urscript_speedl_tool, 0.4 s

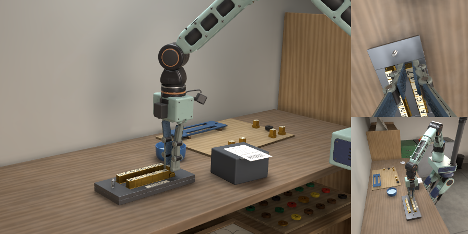R -1 437 1229, 0 100 0, 65 0 -76, 14. Base. Camera 1298, 1 25 97, 100 -2 0

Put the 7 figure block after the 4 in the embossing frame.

speedl(in_tool([-0.001, 0.001, 0.022, 0.00, 0.00, 0.00]), a=5)
rq_move(242)
set_base([0.000, 0.000, 0.000])
